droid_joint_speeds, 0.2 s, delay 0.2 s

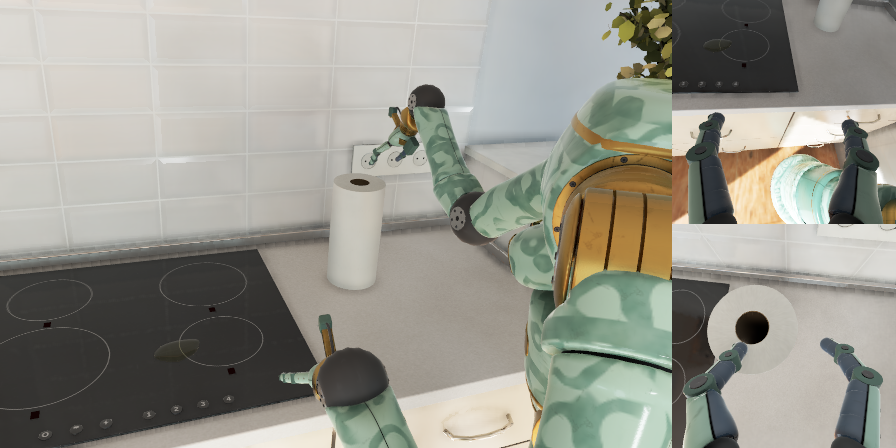R joints 39 22 36 87 -2 -94 80, 425 -495 284, 48 -33 -81, -57 -82 0, 54, tips 0 -33 97, 0 32 97. L joints -4 42 -26 132 -133 49 -99, 298 58 186, 46 -68 -58, -80 -60 8, 83, tips 0 50 96, 0 -49 97. Torso joints 589. Camera 82 574 640, 35 -84 -41, -91 -41 7

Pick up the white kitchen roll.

[0.02, -0.08, 0.09, 0.02, -0.08, 0.02, -0.09, 0.35, 0.000, 0.000, 0.000, 0.000, 0.000, 0.000, 0.04, 0.08, -0.11, -0.03, -0.04, -0.12, 0.07, 0.00, 0.000, 0.000, 0.000, 0.000, 0.000, 0.000, 0.003]
